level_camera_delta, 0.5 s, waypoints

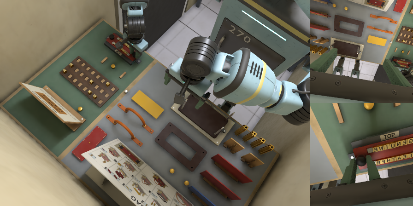R -3 1070 666, -1 100 -1, -75 0 66, 24. L 148 717 315, 0 100 0, -77 0 64, 110. Base. Camera 1115, 8 93 36, 100 -9 0

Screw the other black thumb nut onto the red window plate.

R500500500500501500515 L500500500 B500500500
